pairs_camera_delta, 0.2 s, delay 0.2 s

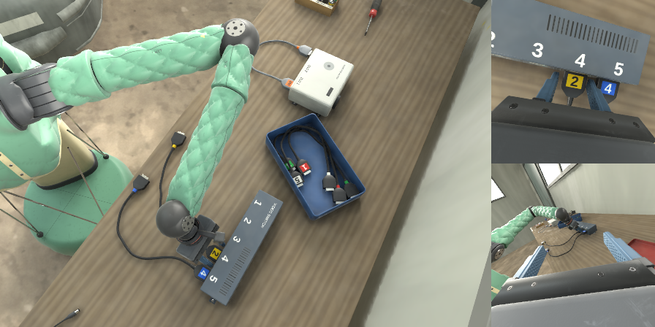R -539 395 652, 87 -41 28, 47 85 -23, 110. L -86 248 964, 37 57 73, -50 79 -36, 53. Camera 1014, 2 -40 -92

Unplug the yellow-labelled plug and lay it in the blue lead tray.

R: position x=+0 y=+0 z=+0 rotation rx=+0.0 ry=+0.1 rz=+0.0 | L: position x=+0 y=+0 z=+0 rotation rx=-0.2 ry=+0.2 rz=-0.1 grip=-52
